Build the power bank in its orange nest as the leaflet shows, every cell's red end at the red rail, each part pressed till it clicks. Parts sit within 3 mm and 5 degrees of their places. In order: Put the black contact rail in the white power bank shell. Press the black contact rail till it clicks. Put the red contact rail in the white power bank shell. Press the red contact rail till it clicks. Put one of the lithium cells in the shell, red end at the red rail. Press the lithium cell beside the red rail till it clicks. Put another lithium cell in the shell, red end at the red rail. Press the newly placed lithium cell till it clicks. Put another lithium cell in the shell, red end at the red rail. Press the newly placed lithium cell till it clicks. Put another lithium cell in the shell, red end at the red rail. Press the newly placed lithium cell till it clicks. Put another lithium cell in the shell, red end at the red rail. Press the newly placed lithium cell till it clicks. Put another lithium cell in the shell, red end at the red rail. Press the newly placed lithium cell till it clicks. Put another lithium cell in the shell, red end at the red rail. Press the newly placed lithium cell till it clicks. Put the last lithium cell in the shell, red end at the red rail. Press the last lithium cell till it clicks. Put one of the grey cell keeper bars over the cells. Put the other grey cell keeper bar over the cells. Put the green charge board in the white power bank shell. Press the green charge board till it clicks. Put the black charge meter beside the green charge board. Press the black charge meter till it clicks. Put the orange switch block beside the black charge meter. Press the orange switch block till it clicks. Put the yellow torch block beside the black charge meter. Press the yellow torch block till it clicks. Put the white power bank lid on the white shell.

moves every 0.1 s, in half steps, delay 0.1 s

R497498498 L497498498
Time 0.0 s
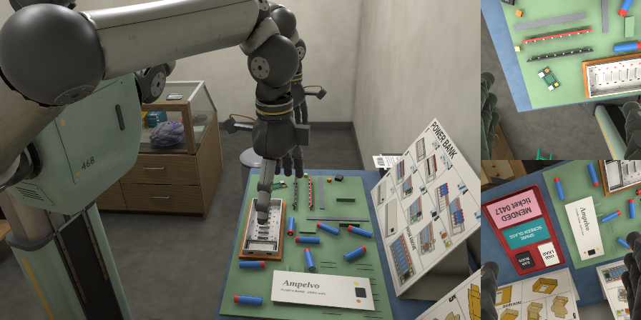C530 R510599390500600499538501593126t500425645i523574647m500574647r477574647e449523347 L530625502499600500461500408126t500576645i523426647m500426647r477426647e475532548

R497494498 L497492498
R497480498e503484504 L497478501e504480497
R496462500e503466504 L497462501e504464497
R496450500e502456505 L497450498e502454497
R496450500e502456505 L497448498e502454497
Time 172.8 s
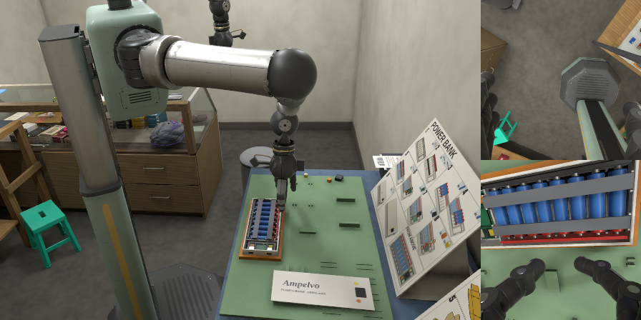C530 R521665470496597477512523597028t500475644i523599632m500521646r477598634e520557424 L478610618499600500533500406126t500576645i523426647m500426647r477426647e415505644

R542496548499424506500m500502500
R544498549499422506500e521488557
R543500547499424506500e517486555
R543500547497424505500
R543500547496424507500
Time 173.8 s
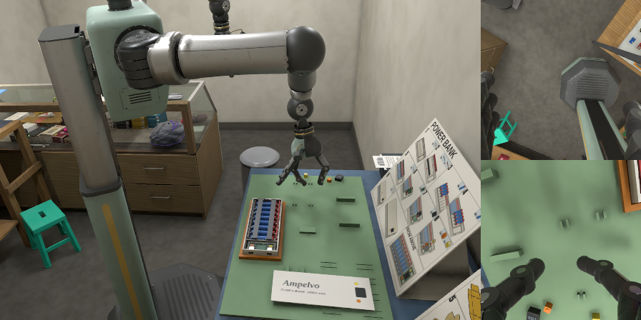C530 R546666497514597482404518523033t500474645i523599632m500524647r477602630e528553450 L478610618499600500533500406126t500576645i523426647m500426647r477426647e415505644

R546502546500424512500
R546504546500424512500e504512523
R546504546502426513500e503518527
R545506543504424514500
R546504546506424515500
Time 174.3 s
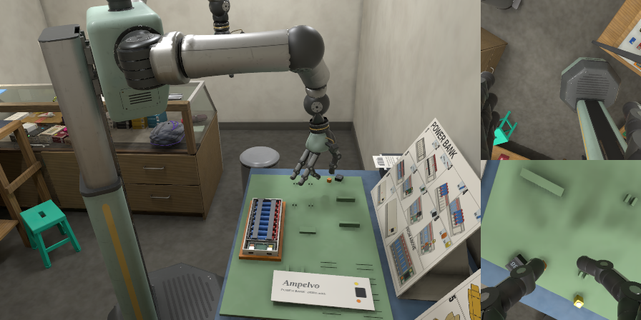C530 R558667510512599492411507456033t500474645i523599632m500524647r477602630e529555457 L478610618499600500533500406126t500576645i523426647m500426647r477426647e415506644

R541504541504432514500
R539502537505440512500
R527500526504456509500e499522538
R515500515502472505500e500520530
R504502505501486503500
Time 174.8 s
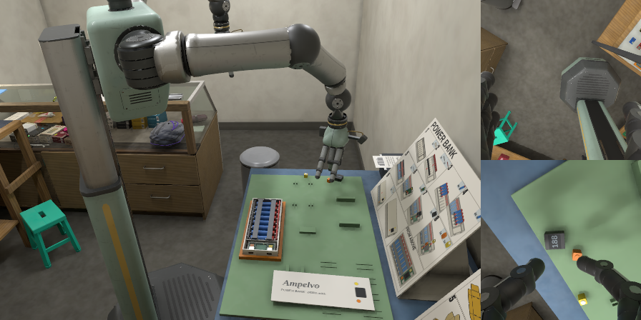C530 R569668521501600499450500414033t500474645i523599632m500524647r477602630e529557469 L478610619499600500533500406126t500576645i523426647m500426647r477426647e415505644

hold
R499498497
hold
R499502497501502498500
R501520494501514498500
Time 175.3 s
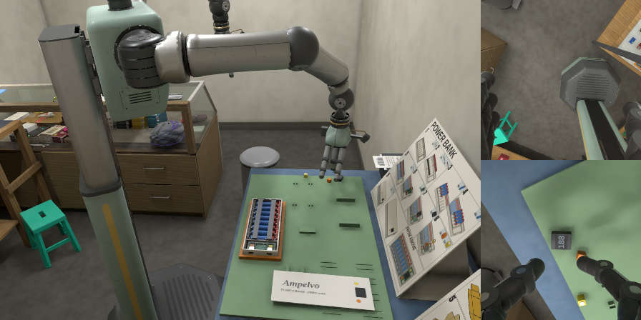C530 R570669522500600500455500411033t500474645i523599632m500524647r477602630e529558471 L478610618499600500533500406126t500576645i523426647m500426647r477426647e415505644

R506538490500524500500
R505540491500518500500
R502532497
R498520499
R497512498
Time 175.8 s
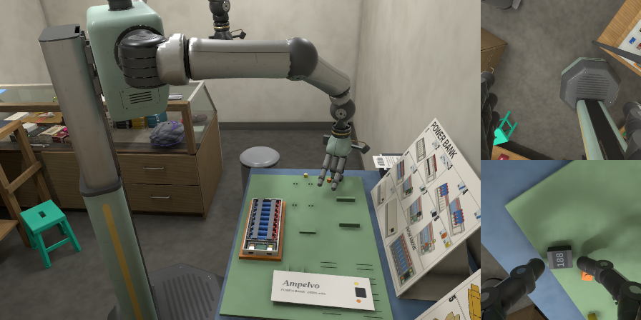C530 R571677521500600500445500417033t500474645i523599632m500524647r477602630e529564473 L479610618499600500533500406126t500576645i523426647m500426647r477426647e415505644

hold
hold
hold
R498500499t500503499m500499500
R498500499501502503500t500506499m500496500
Rt500506500
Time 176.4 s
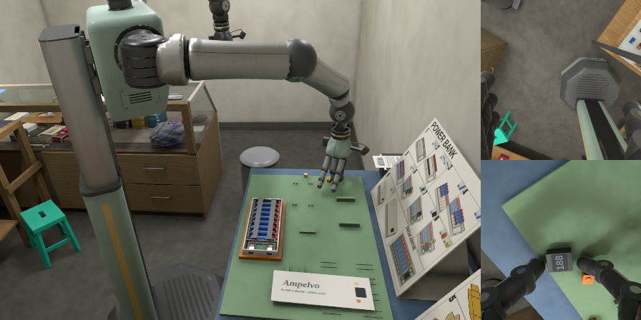C530 R571678521500600500445500417031t500475645i523599632m500524646r477602630e529565473 L478610618499600500533500406126t500576645i523426647m500426647r477426647e415505644

R497500501500500500500m500495500
Rt500499500m500495500
hold
R499492497m500495500
R499480497t500503499i500503497m500497499
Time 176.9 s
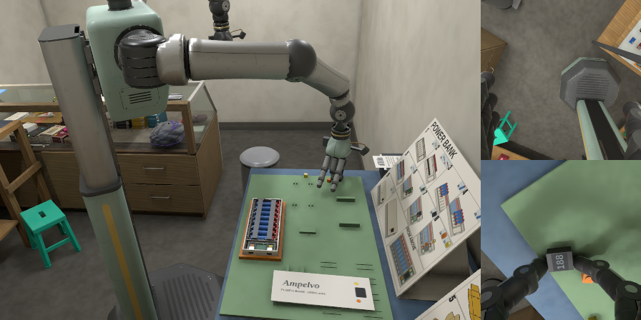C530 R571678521500600499444499417025t500477645i523599632m500521647r477602630e529565474 L478610618499600500533500406126t500576645i523426647m500426647r477426647e415505644

R495458493t500507499i500502499m500494498r500499501
R484444484500506500500t500510497i500498502m500490496r500496504
R461454458500518500500i500495504m500489496r500492506
R441474433502528501500t500509497i500494505m500487495r500492506
R431486418502532501500i500493505r500494505
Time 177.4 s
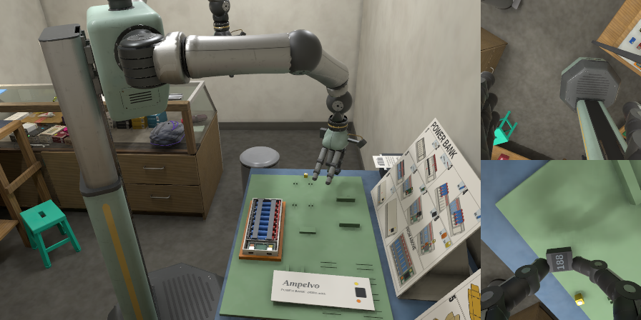C530 R566668515500600499437500422021t500479644i523597634m500518646r477596635e530558464 L478610619499600500533500406126t500576645i523426647m500426647r477426647e415505644

R429488417500532500500i500494504r500493504
R430490420499532502500i500495503m500488496r500493504e481490407 Le508500498
R430490420499532502500i500494504r500494504e476490411
R430492420499534502500i500494504r500493504e470496415
R426494418499534502500
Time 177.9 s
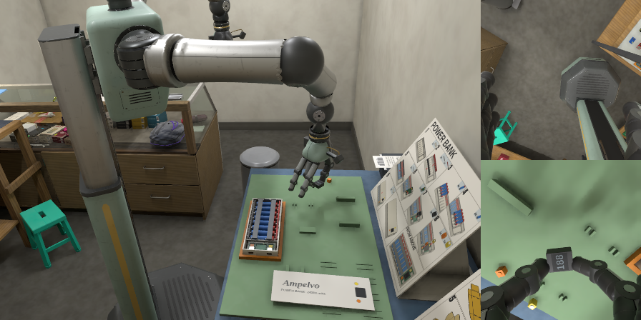C530 R547666493500600500417500445021t500479644i523588641m500518646r477587641e525555436 L478610618499600500533500406126t500576645i523426647m500426647r477426647e415505644

R428498419500532500500
R428500419500532500500i500500499r500497501
R428502419499534502500i500501499r500497501
R428504419499534502500i500499500r500497501
R430506420500532500500i500496502r500498501
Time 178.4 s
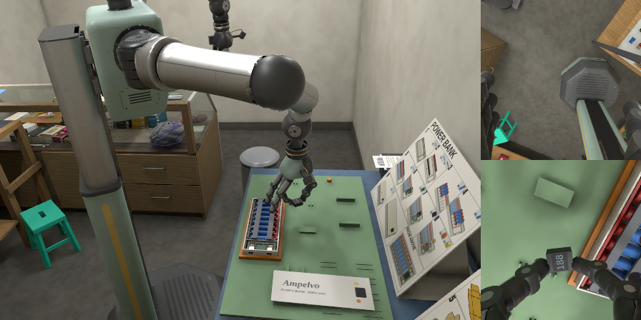C530 R528666471500600500404500474021t500479644i523584642m500518646r477579644e512557411 L478610618499600500533500406126t500576645i523426647m500426647r477426647e415505644

R429508422500532500500
R428510419500532500500
R428512419499532502500i500497501
R435510427499530502500
R442508436500526500500
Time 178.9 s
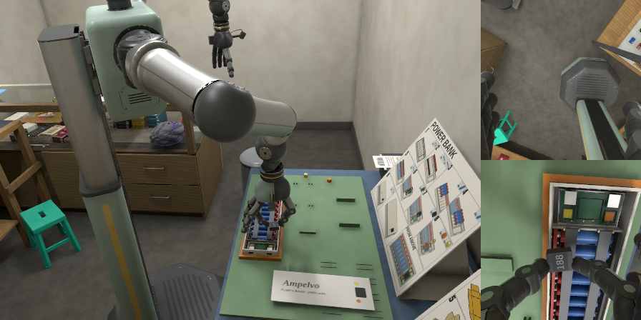C530 R510668449500600500400500503021t500479644i523579645m500518646r477578645e490560391 L478610618499600500533500406126t500576645i523426647m500426647r477426647e415505644

R461504455500518500500
R474502472500512500500
R488502489
hold
hold
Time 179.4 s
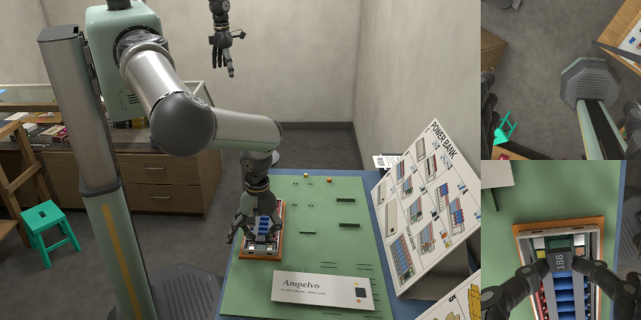C530 R502670440500600500401500516021t500479644i523578645m500518646r477578645e474561382 L478610618499600500533500406126t500576645i523426647m500426647r477426647e416505644

hold
R498504499495502502500
R498510499490504501500
R500516500493504501500
R500516500497502501500
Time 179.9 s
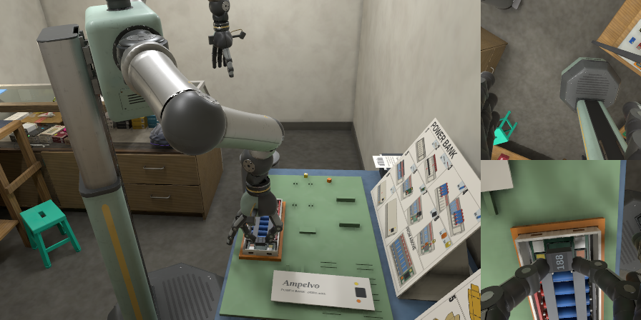C530 R502671440499600497401500517021t500479644i523578645m500518646r477578645e478561384 L478610618499600500533500406126t500576645i523426647m500426647r477426647e415505644

R496512500
R496506500
hold
hold
hold
hold
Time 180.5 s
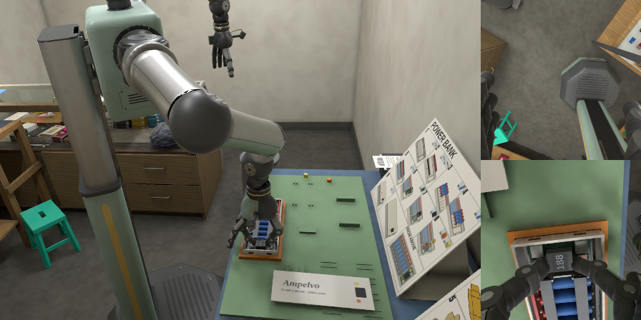C530 R502674440499600496402500518021t500479644i523578645m500518646r477578645e480562385 L478610618499600500533500406126t500576645i523426647m500426647r477426647e415505644

hold
R499498502
hold
hold
R497498501
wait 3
R497498501
hold
hold
R497500501t500506498i500499500m500491497
Rt500502499i500499500m500497499
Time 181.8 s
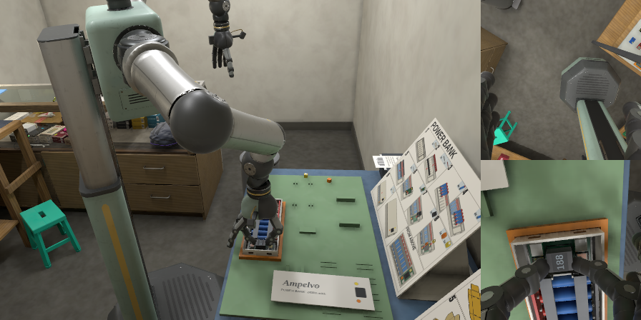C530 R502674440499600496402500518021t500479644i523578645m500518646r477578645e480562385 L478610618499600500533500406126t500576645i523426647m500426647r477426647e415505644

Rt500499500i500501500m500501500
R498500499i500501500
Rt500499500
Rt500499500m500501500
Rt500497500m500502500
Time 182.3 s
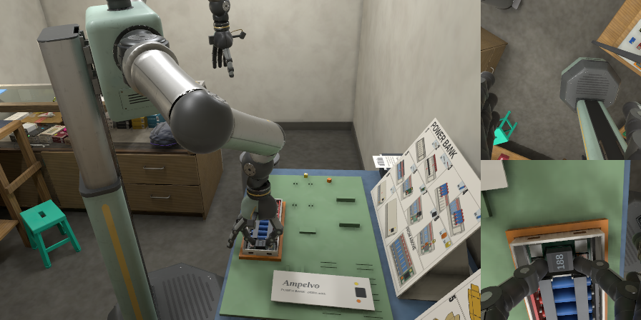C530 R502674440499600496402500518024t500478645i523579645m500520646r477578645e480562386 L478610618499600500533500406126t500576645i523426647m500426647r477426647e415505644

R497496501
R497484501i500503499m500502500r500503499
R500474500i500513493r500513493
R509478496500498491500i500514492r500516491
R516486491502496485500i500513491m500501500r500514492
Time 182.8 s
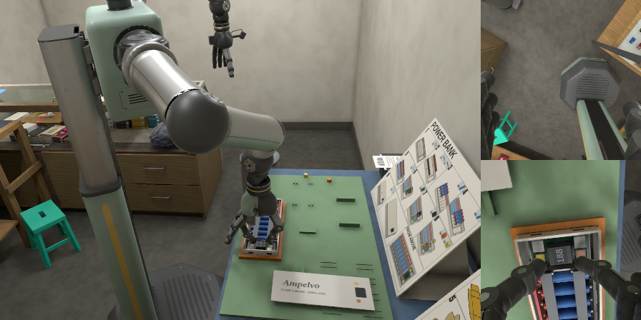C530 R502671440499600496402500518029t500475645i523583643m500522646r477582643e479561385 L478610618499600500533500406126t500576645i523426647m500426647r477426647e415505644

R518494492502496483500i500512492r500512491
R518498492502498483500i500510492
R513500493501498487500
R507500495500498491500i500504497r500503498
R501506498
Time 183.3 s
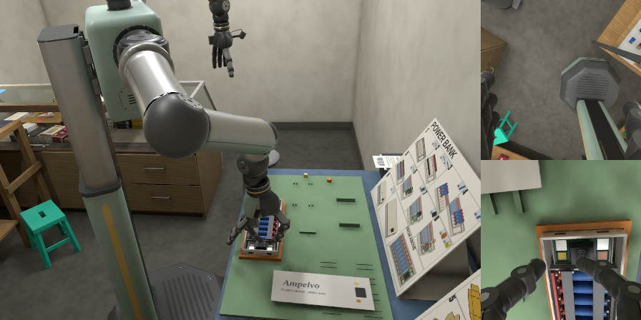C530 R508670438513599497402513515030t500475645i523600631m500523646r477597634e471561382 L478610618499600500533500406126t500576645i523426647m500426647r477426647e415505644

R500512500r500504497
R500510500r500504496
R498506499
Rr500503497
hold
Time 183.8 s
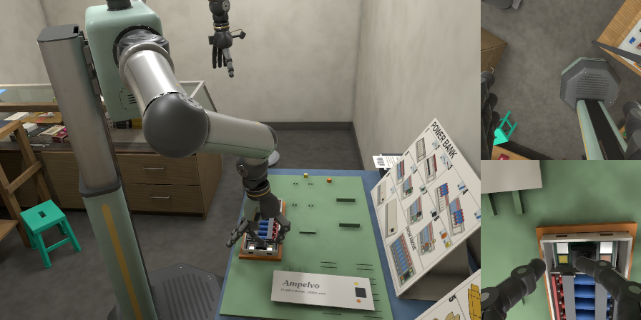C530 R508672438514599498402514515029t500475645i523602629m500522645r477599633e471561382 L478610618499600500533500406126t500576645i523426647m500426647r477426647e416505644

R500504500m500502502
hold
hold
R500498500m500503502
R500492500500500500500r500504496
R500484500501500510500m500503502
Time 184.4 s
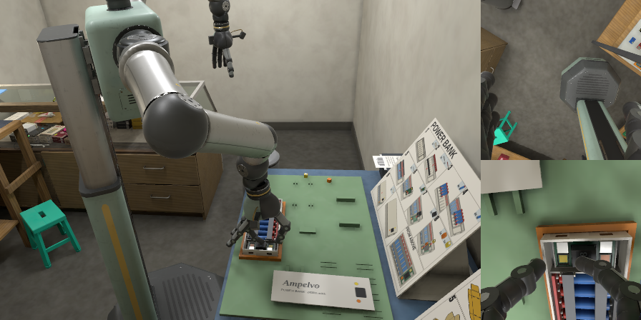C530 R508671438514599498402514515030t500475645i523602629m500523647r477600632e471561382 L478610618499600500533500406126t500576645i523426647m500426647r477426647e416505644

R500480500505500521500m500501500
R500482500504500518500m500499499
R500488500502500513500
R497492501
hold
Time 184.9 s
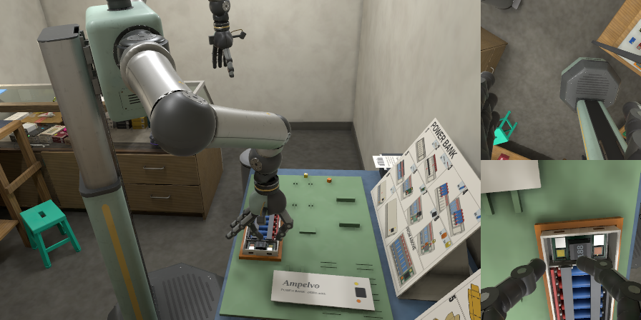C530 R508668438501600500401501515031t500475645i523602629m500524647r477600632e474561382 L479610618499600500533500406126t500576645i523426647m500426647r477426647e416505644

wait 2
Rt500497501m500502501
Rt500485505m500514504
Rt500471505m500532504
Rt500458501m500542500
Rt500463497m500537496
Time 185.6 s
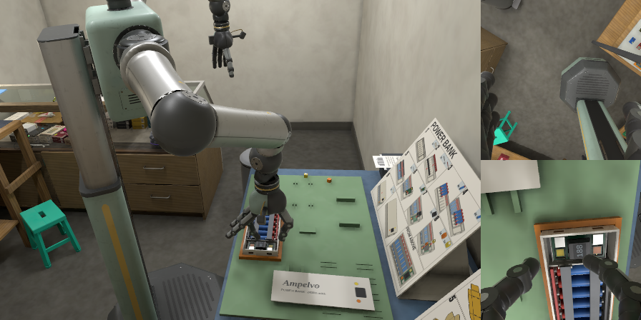C530 R508668438501600500401501515056t500463649i523602629m500537651r477600632e474561383 L478610618499600500533500406126t500576645i523426647m500426647r477426647e415505644

hold
Rt500485496
Rt500491497
Rt500495498
R506498510t500502499m500497500r500503497
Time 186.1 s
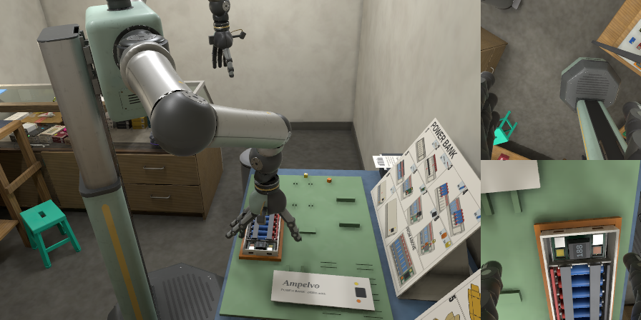C530 R508668438501600500401501515126t500426646i523602629m500573647r477600632e474561383 L478610618499600500533500406126t500576645i523426647m500426647r477426647e415505644

R517496528t500507500m500493500
R526494540t500510500m500491500
R529494543t500510500m500490500
R529494543t500509499m500490499
R527494542500500500500t500508499m500489499
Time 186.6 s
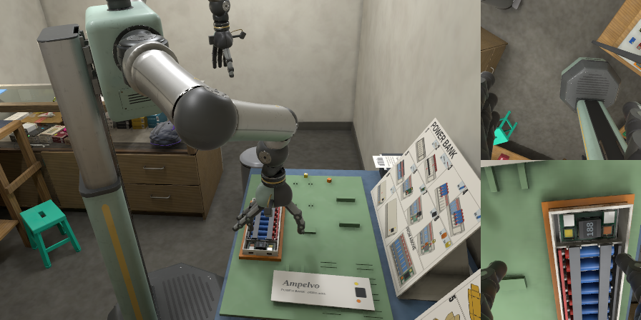C530 R513667446500600500401500515111t500434646i523602629m500564647r477599632e484561387 L479610618499600500533500406126t500576645i523426647m500426647r477426647e416505644

R525492541t500506500m500490500
R526492544t500506500m500490500
R529494543t500507500m500489499
R529494543t500508500m500488494
R527494542t500509500m500488490
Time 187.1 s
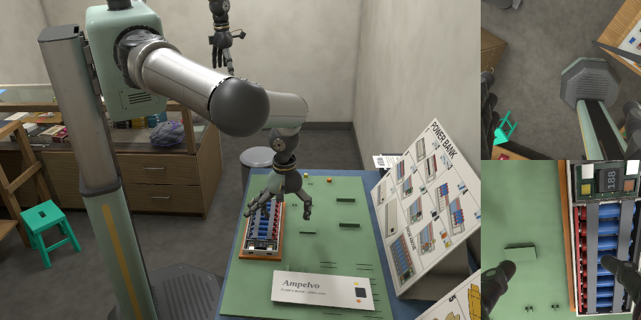C530 R521666457500600500401500515086t500444645i523602629m500548646r477599632e497561396 L478610618499600500533500406126t500576645i523426647m500426647r477426647e415505644

R527494542t500509499m500489486
R529494543t500509496m500490489
R529496543t500509493m500491494
R527496542t500509490m500490498
R527498542t500509488m500490500
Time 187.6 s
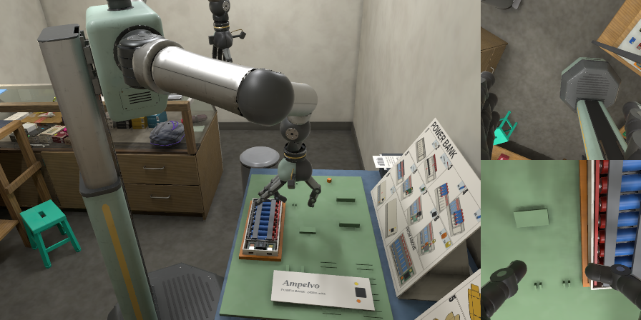C530 R529664469500600500401500515055t500456642i523602629m500529631r477599632e508561406 L478610618499600500533500406126t500576645i523426647m500426647r477426647e415505644

R527498542t500509490m500495500
R527498542t500509494m500495500
R529498543t500508497m500496500e534496551
R529500543t500507500
R529500543t500506500
